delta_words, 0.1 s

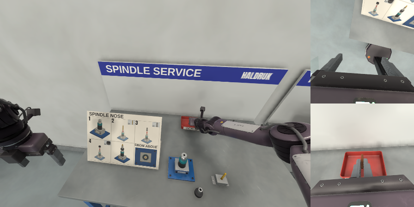R 278 620 629, 6 57 82, 100 0 -8, 7. L -372 400 206, 0 100 0, 100 0 3, 110. Base. Camera 714, 0 61 80, 100 0 0

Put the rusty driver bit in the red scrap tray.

R away 1 close 7 L right 0 tipaway 0 B500500500
